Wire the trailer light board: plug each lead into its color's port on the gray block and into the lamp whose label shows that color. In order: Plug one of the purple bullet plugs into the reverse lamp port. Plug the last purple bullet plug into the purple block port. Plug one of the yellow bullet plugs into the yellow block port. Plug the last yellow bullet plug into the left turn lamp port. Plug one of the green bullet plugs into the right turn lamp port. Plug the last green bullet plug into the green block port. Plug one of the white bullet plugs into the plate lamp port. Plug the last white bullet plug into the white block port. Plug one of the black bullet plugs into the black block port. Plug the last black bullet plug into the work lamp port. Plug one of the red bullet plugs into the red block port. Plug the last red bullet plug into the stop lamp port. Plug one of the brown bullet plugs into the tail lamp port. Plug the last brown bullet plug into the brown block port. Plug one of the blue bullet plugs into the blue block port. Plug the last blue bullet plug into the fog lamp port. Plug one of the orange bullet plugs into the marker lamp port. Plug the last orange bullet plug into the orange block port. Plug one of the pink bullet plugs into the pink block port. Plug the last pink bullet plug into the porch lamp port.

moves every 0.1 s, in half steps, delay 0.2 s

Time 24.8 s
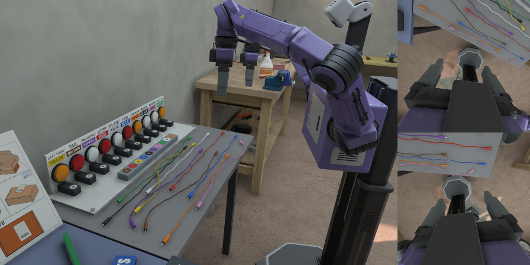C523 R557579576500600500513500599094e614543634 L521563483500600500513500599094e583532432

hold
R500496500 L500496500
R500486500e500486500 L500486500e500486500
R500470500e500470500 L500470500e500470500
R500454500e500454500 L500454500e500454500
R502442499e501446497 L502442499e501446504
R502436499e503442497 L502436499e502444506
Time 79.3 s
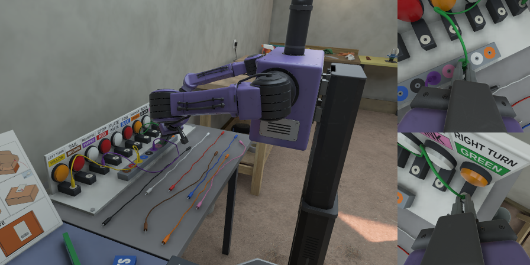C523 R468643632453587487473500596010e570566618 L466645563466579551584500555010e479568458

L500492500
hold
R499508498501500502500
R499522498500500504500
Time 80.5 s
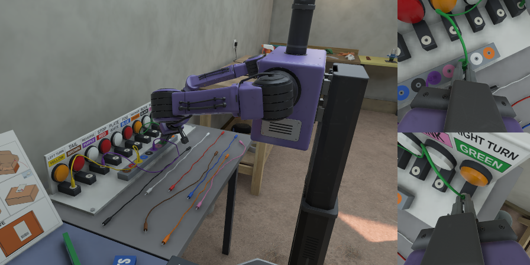C523 R468644632449585486473499596009e570568618 L466644563465578552583501555010e480568458

R499532498500500496500
R501506497500500500500
R501492497498498501500 L498498501
R499490498498498501500
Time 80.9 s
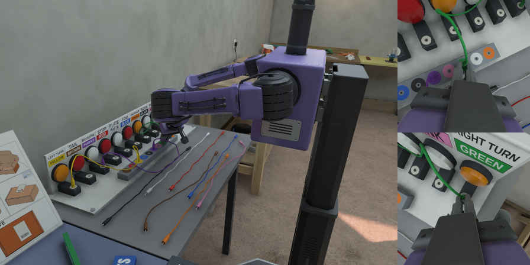C523 R468644632449585487473499596009e570567618 L466644563466578552584500555010e480568458

hold
R501490497 L500498500
hold
R502490499
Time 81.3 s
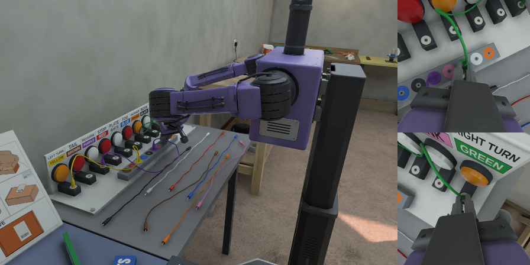C523 R468644632450585486473500596010e571567619 L466644563466579551584500555010e479568458

R502490499499500503510 L500500500
R502490499499500503509 L500514500
R504498499500500500500 L498528501500502500500
L499540503
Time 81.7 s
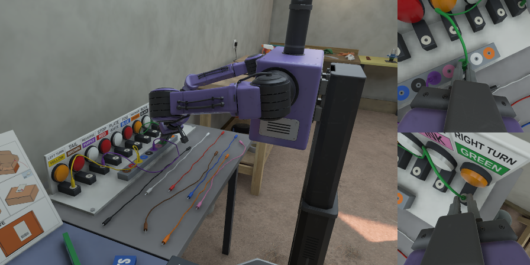C523 R468643632449585486473500596020e572566619 L466644563466579551584500555010e479568458

L498548501
L499544503494500496500
L500546500
L499546503488500492500
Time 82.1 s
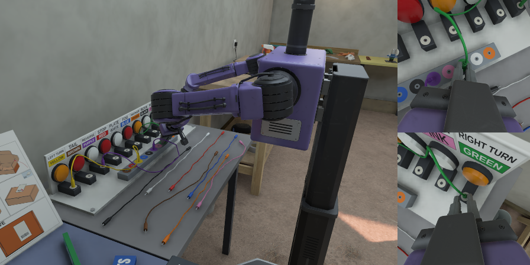C523 R469642631449585486473499596019e571566619 L466645563465577554584500554010e480569458

L499546503486500491500
hold
L500542500491500493500
L500520500497500497500
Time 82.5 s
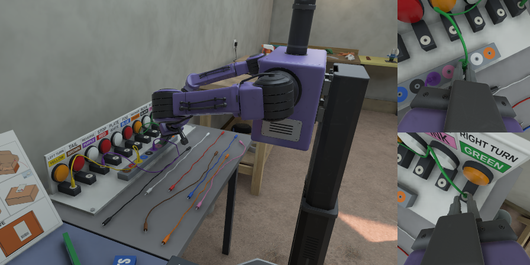C523 R469642631449585486473499596019e571566619 L466645564466578552584501555010e480568459

L500496500499500498500e496498491
L500492500499500498500
R497500499 L499490498
L500490500503500501500
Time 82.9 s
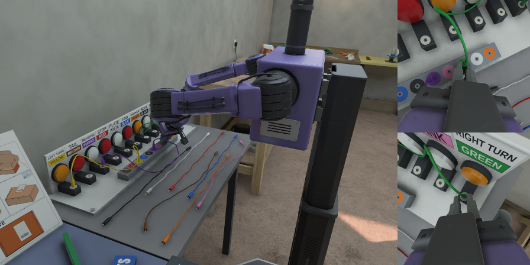C523 R468644632450585486473500596019e571566619 L466645564466579551584500555010e479568458

R501496497
hold
hold
L499492498503500503510
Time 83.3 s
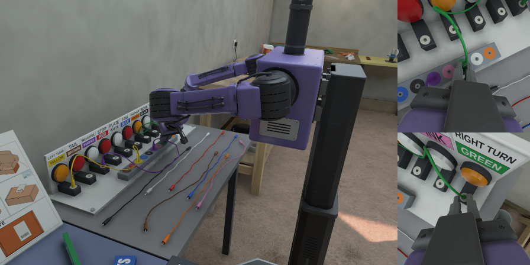C523 R468643632449585486473500596019e571566619 L466645564467579551584500555010e479568458

L499492498503500503508
hold
L501504497500500500500
R500500500 L501500497
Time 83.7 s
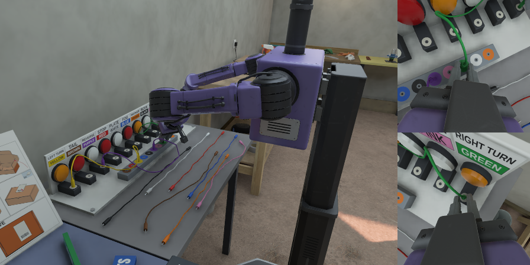C523 R468643632449585486473500596019e571566619 L466643563466578552584500555018e479568458

R504494500 L504494494
R511484502501498497500 L509480486496502500500
R518474502506496493500e517490506 L514466475491504499500
R526464501510492487500 L517448466482508498500
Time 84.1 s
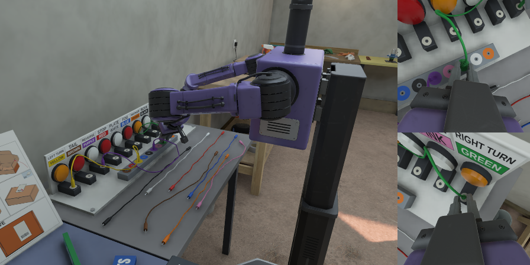C523 R468642632450585486473500596019e572565619 L466643563466578552584500555018e479567457

R536456499518488480500 L521436453471512498500
R545452493522486474500 L523426442463516497500e489424483
R551452487525484471500e512472508 L525422430456518498500e493424481
R557456482526482468500e516464507 L522424425455520496500
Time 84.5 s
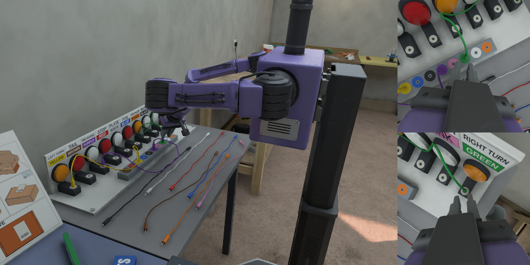C523 R474635632459591491467495594019e575561621 L469633556469585543587507549018e477557454

R557460476526482468500 L518428418454520496500
R560466473528482468500 L514434415455520494500
R560474466526482468500 L510440408454520496500
R561480464526482468500 L506448405454520496500e505444474
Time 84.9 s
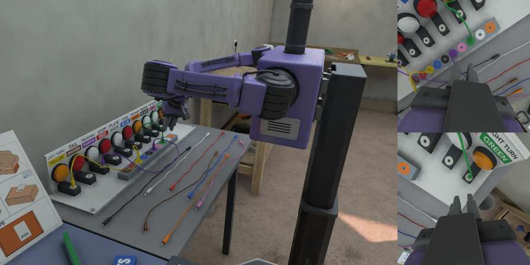C523 R483628628476597502456487589019e578555622 L472620542475594523592516536018e476545450

R560488460526482468500 L502458400454520496500e505456474
R556494457528482468500 L499470397454520496500e505464474
R556500455528482466500 L494482395454518496500e504470477
R553506454526482467500 L489496395454518496500e503478480
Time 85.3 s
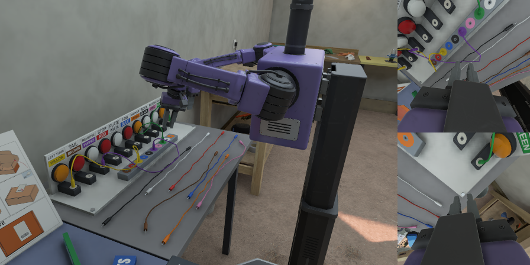C523 R493626622492598516444482581019e579552622 L473613526478597501596522520018e477536445

R553512454526482467500 L485510394454518496500
R550518453526482468500 L483524400454520496500
R548524453526482468500 L483538406454520496500
R545530457526484468500 L482552415454518496500e496518512
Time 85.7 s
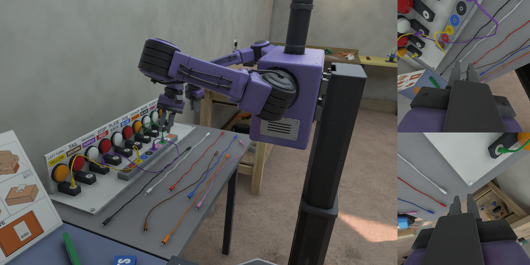C523 R502627614508595531433482572019e575551621 L471613509478595478597523503018e477533442

R542536458526484468500e443508481 L483564423454518496500
R537542462526482468500 L483576434454518496500
R531548464526482468500 L485584444455520496500
R527552470526482468500 L487586456456520498500
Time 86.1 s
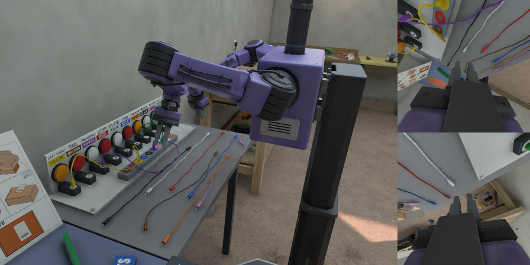C523 R510633607520586547423484562019e566551618 L468623495477587456597519487018e477537445

R522554474527482470500 L490586468456520498500e506566571
R515552479527482470500 L492582479456520498500e512572577
R509548486527482470500 L495574487456520498500e518574575
R505542492525484471500 L497562493458518497500
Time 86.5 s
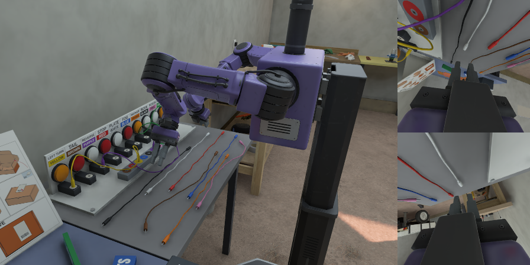C523 R514642603529573562414490551019e553555611 L466638489472573438595512472018e477547456

R502534495523484472500 L499550498463518497500
R500524496519488478500 L498536501470514499500
R499516498512492487500 L501526502480510499500
R499510498506496493500 L500516500489506500500
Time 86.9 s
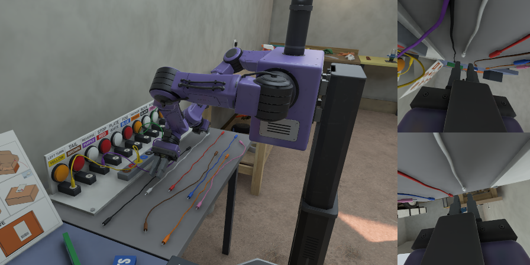C523 R514648602533558575409498542019e542560602 L466647488467558426592502460018e482558468

hold
L500502500
hold
hold
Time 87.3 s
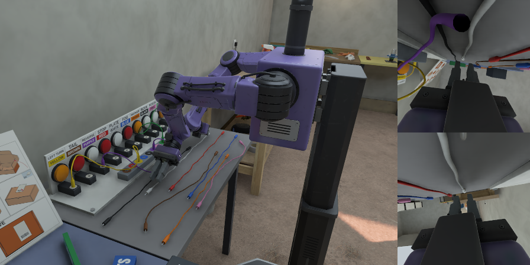C523 R514649601534554577408500540019e541562600 L466649488465554424591500458018e483561470

R507502519e513506512 L492502484500498500500
R514506535500498500500e526506524 L483506468500496500500
R521514548e532512528 L476516456
R520524546e531516525 L477524457500496500500
R516526535 L483526468
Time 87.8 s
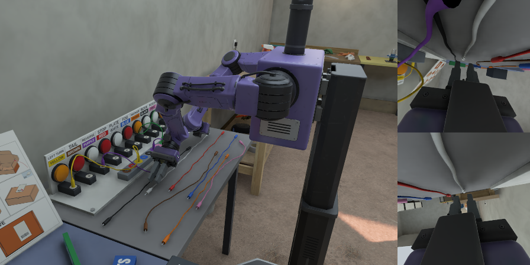C523 R516650606533554577408500540019e544563603 L463650484466554423591500459018e482561467

R509524522 L490522480
L496514491
R501508504
hold
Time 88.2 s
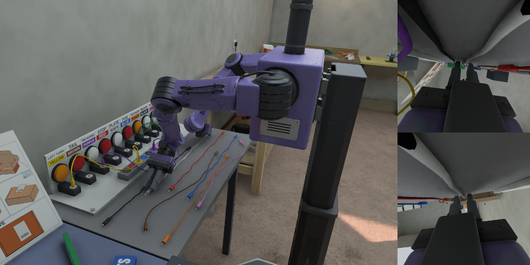C523 R518654611533554577408500540019e547565605 L461654480467554423592500460018e481563465

R500500500500500500482 L500500500500500500482
hold
hold
hold
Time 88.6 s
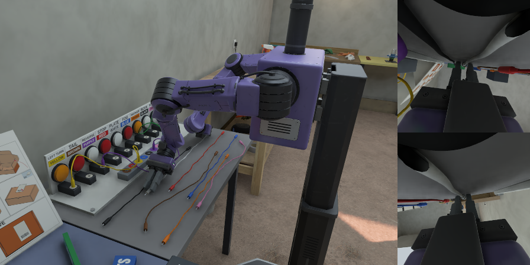C523 R518654611533554577408500540010e546565605 L461654479467554423592500460009e481563465

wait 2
R507494495499500503500 L507494497504498500500
R514486492496502506500 L515486494509496501500e488484481
R529470487489508515500 L530468488520492501500e479454457
R540454480481514522500e530468527 L544448485528488500500e474434439
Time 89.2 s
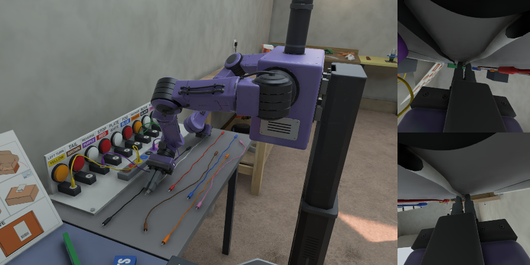C523 R518654610533555577408499540010e547564606 L462654479467555423592500461008e480562464

R548432469475520529500e581440559 L553422488537484501500e474406422
R551416459474520532500e597438561 L557404497541482501500e482402419
R537400451471522535500e604438552 L545390517543480501500e491404422
R520396447472522534500e587442537 L528386539543480501500e500412429
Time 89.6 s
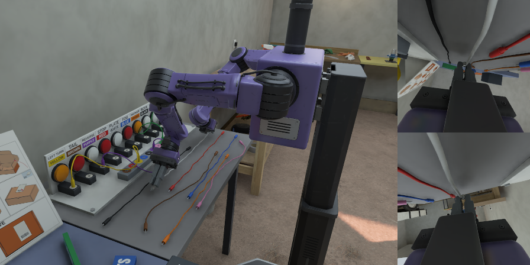C523 R524646607530567568412492547010e559555615 L469645477471567432594507467008e476549452

R491398443472522534500e567450523 L500394560543478501500e505432440
R468404444472522532500e545458511 L478406575545480500500
R444414444472522532500e528466506 L460420584545480500500
R429424448470522533500 L449432590546482502500
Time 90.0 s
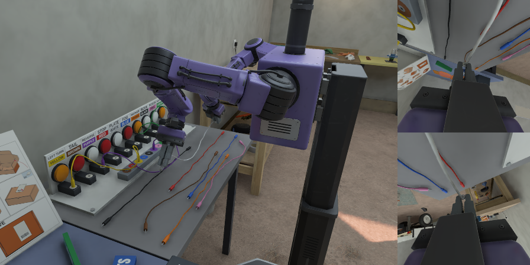C523 R527629598522582552421483559010e572546620 L473626484478583448597515481008e477536441

R417436451471520535500 L442442593546480502500
R410444455471520535500 L436452595546480502500
R404454458471520537500 L430460596546480502500e496516500
R399462460471522537500 L427468595544482502500e495522504
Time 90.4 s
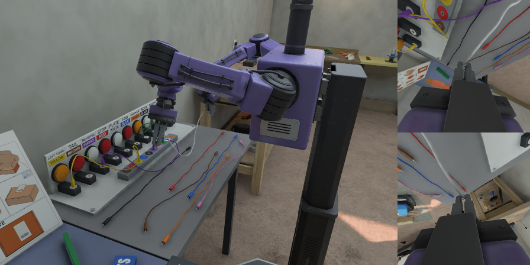C523 R515616589510593535433480572010e573542620 L464615499482593469598518497008e477534438

R395474461471522537500 L425478595544482502500e494532511
R392484465471520535500 L423486596546482502500e494534513
R393496466471520535500 L423498594546482504500e493542520
R393508468471520537500 L422508592546482504500
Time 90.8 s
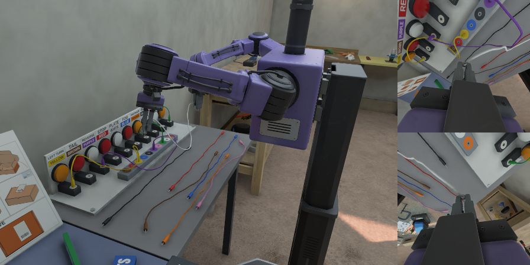C523 R498610582494598519447481583010e569542619 L452610516484598492598517513008e476538440

R397526471473520536500 L425526589546480504500
R404544475473520536500e476546494 L427540584546480502500
R419570480471520537500e492558501 L436566574546480502500
R439590485471522537500e506568504 L446586560546482504500e499548509
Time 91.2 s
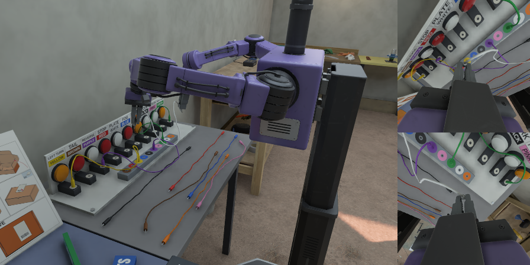C523 R481612577476597505461486591010e564546617 L439611531482597516595513528008e475546444

R463602493471520537500e510546503 L463602538545482504500e499578485
R482600498474518533500e530564510 L480604521542484503500e501580474
R496590500480514527500 L493596505533488502500e502580471
R502576499488510518500 L497580499522492502500e505554479
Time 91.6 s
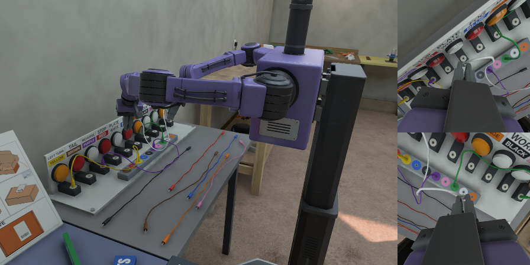C523 R470626574456590493474495597010e566555618 L430625541478590538591505540008e475558444

R503554501 L502558499
R503538501 L502540499
hold
R502508499 L502510499
